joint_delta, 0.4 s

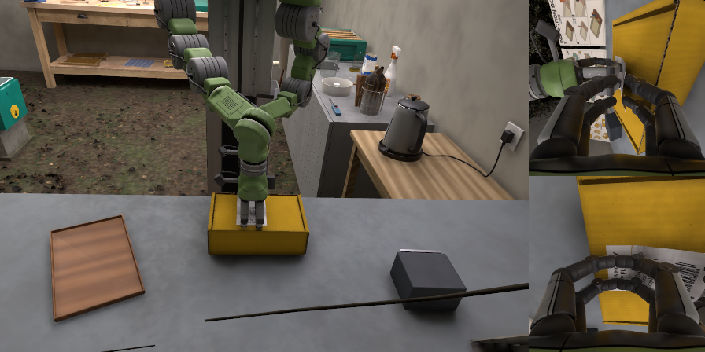R joints -31 56 15 20 32 -106 -123, 628 121 76, 7 2 -100, -99 -12 -7, 0, tips 18 -6 129, 18 3 129, -18 4 129, -18 -6 130. L joints -28 -54 70 79 -37 -51 69, 535 108 118, 92 11 -37, -37 -4 -93, 7, tips 18 16 147, 18 -7 145, -18 -7 145, -18 16 147. Torso joints 725. Base. Camera 1342 165 674, -84 -2 -54, -7 100 6

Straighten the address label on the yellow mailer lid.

R500496504476484526489501t500514492i500480486m500479486r500523485 L473482471561505464516501t500497499i500496501m500496501r500496498 T496 B500500500
